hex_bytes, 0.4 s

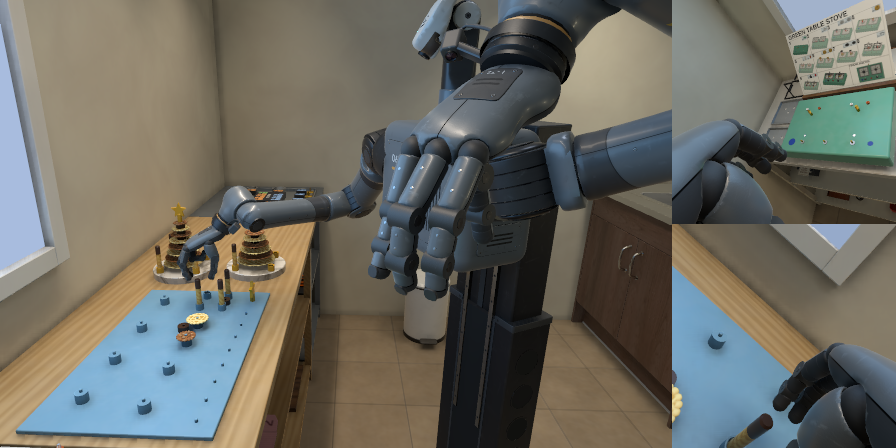R -356 491 1100, -5 100 -2, -100 -5 -9, 39, tips 17 19 124, 26 74 125, 6 74 125, -13 40 67. L 83 120 325, 0 100 0, 73 0 69, 96, tips 17 13 122, 29 -106 123, 6 -107 125, -18 -107 121. Base. Camera 596, 0 30 95, 100 -1 0

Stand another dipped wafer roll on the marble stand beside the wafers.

89F82F8BB80F7FF7F3C1980183E8017FA7BD8008007AF800800800800800800800800800800000800800800800800800800800800800800800800800800
